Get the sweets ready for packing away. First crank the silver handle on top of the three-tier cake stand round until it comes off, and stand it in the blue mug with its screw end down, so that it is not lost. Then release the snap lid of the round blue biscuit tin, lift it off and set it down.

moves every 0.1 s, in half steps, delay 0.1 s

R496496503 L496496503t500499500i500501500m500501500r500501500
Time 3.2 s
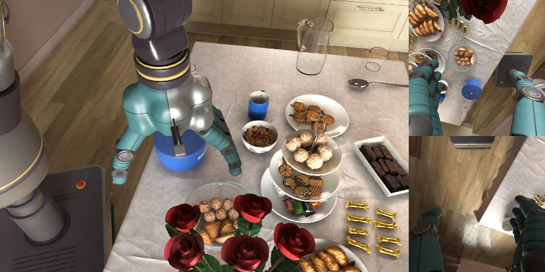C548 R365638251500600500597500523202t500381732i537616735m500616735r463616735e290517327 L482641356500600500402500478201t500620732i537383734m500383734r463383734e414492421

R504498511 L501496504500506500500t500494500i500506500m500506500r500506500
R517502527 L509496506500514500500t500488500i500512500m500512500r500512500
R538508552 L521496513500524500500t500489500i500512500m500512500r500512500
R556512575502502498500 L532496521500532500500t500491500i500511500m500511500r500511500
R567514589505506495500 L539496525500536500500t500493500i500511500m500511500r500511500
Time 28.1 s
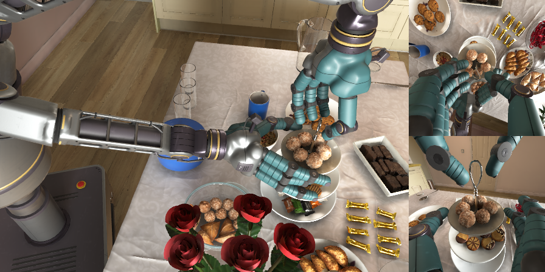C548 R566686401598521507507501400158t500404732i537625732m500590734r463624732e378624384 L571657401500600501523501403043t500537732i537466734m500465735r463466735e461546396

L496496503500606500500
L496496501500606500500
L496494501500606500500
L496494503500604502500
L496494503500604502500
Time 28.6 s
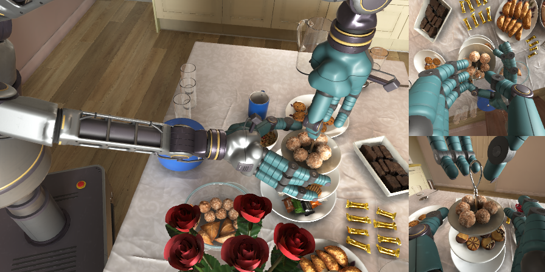C548 R566686401598521507507501400158t500404732i537625732m500590734r463624732e378624384 L571657401500600500433500426043t500537732i537466734m500465735r463465735e461542402

L496494503500606500500
L496494503498606500500e511514516
L496496501500604500500
L496498501500604500500
L496496501500606500500
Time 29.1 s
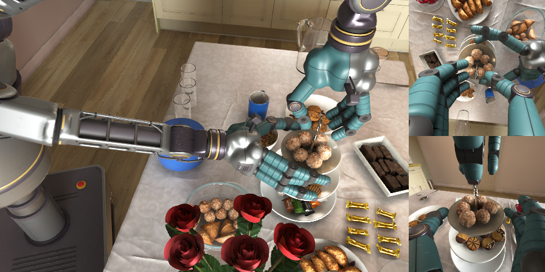C548 R566686401598521507507501400158t500404732i537625732m500590734r463624732e378624384 L571657401500600500401500514043t500537732i537466734m500465735r463465735e462541407

L497494505500606500500
L496494503500604500500
L496496503500604500500
L496496503500606500500
L498496502500606500500
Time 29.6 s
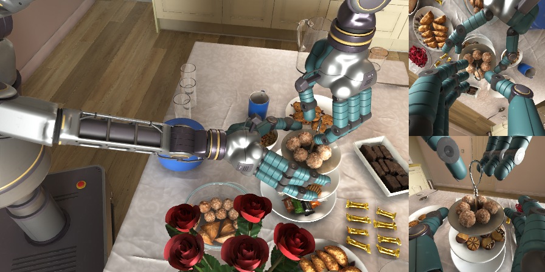C548 R566686401598521507507501400158t500404732i537625732m500590734r463624732e378624384 L571657401500600500456500590043t500537732i537466734m500465735r463465735e463540413

L498496502502604500500
L496496501500604500500
L496494501500606500500
L496494503500606500500
L496494503500606500500
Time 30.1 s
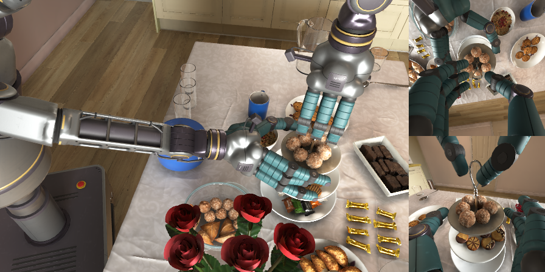C548 R566686401598521507507501400158t500404732i537625732m500590734r463624732e378624384 L571657401499600501541500591043t500537732i537466734m500465735r463465735e464540418

L496496503498604500500
L498496500498604500500t500498500i500501500m500502500r500502500
L498496502498586500500t500495500i500505500m500505500r500506500
L496496501500564498500t500495500m500505500
L496496503500536498500t500495500i500505500m500505500r500506500
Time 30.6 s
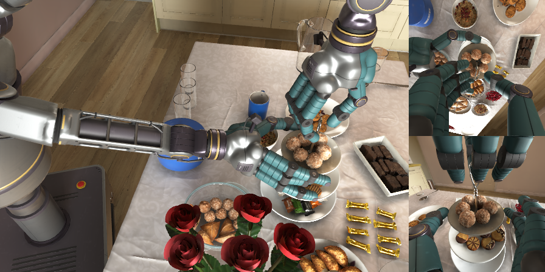C548 R566686401598521507507501400158t500404732i537625732m500590734r463624732e378624384 L571657401499600501599501517037t500534732i537468734m500469735r463469735e465541423

Lt500495500i500505500m500505500r500506500
Lt500495500i500504500m500505500r500506500
Lt500495500i500505500m500505500r500506500
Lt500495500i500505500m500505500r500506500
Lt500495500i500505500m500505500r500506500
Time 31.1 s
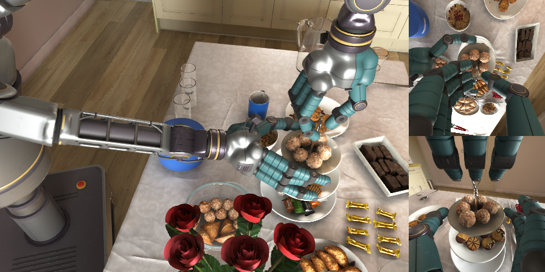C548 R566686401598521507507501400158t500404732i537625732m500590734r463624732e378624384 L571657401500600500600500506022t500527732i537475734m500476735r463478735e465540424

Lt500495500i500505500m500505500r500506500
Lt500495500i500505500m500505500r500506499
Lt500495500i500505500m500505500r500506499
L496496501500498500500t500495500i500505500m500505500r500505500
L496494501500476500500t500495500i500505500m500505500r500505500
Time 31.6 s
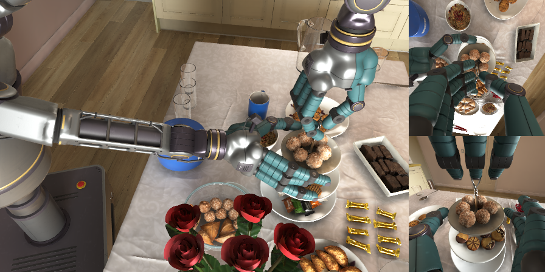C548 R566686401598521507507501400158t500404732i537625732m500590734r463624732e378624384 L571657401500600500600500507007t500520732i537483734m500484735r463487734e465540424

L496494501500446500500t500495500i500505500m500505500
L496494501500420500500t500495500i500505500m500505500
L496494503500406500500t500499500i500500499m500501500
L496494503500400500500t500497498i500500499m500502498r500501499
L496494501500398498500t500495497i500501499m500503498r500503499
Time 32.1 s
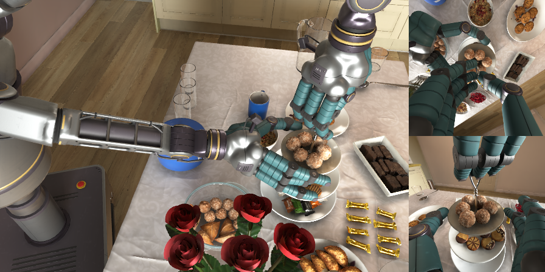C548 R566686401598521507507501400158t500404732i537625732m500590734r463624732e378624384 L571657401499600500578500563000t500515732i537488734m500488735r463491734e464540422

L496494503500398498500t500493497i500502499m500504498r500503499
L496492501500398500500
L496492501500398500500i500502500e509524470
L496494499500398500500m500504499r500501500
L496492499500398500500t500495498
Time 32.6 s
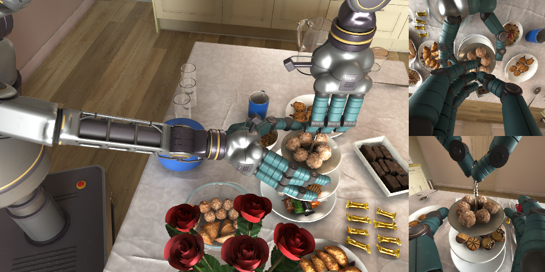C548 R566686401598521507507501400158t500404732i537625732m500590734r463624732e378624384 L572657401500600500495500600000t500513731i537490733m500489734r463494733e463540416

L496492501500396500500i500501500r500501500
L496492501500394500500t500494498r500501500
L496492501500392500500m500504499
L496492499500392500500i500501500r500501500
L496492501500394500500
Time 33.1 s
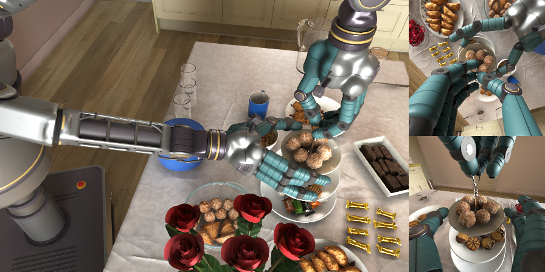C548 R566686401598521507507501400158t500404732i537625732m500590734r463624732e378624384 L571656401500600500415500553000t500512731i537491733m500491734r463495733e462540411

L496492501500394500500t500495498i500501500r500501500
L496492501500394500500t500495498i500501500m500503499r500501500
L498492500500394500500
L498490500500396498500t500495498i500501500r500501500
L498490500500398498500
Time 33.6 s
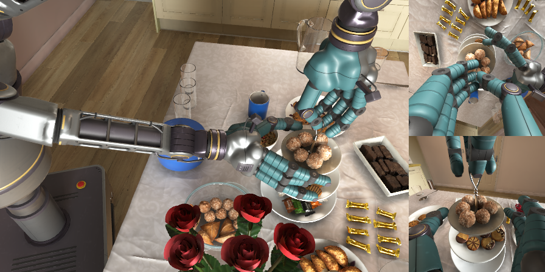C548 R566686401598521507507501400158t500404732i537625732m500590734r463624732e378624384 L571656401499600500409499459000t500511731i537493733m500492734r463496733e462542406

L496490503500398500500
L496490503500398500500i500501500m500504499r500501500
L496490503500398500500e508530476
L496490503500398498500t500495498
L496490501500400498500m500505498
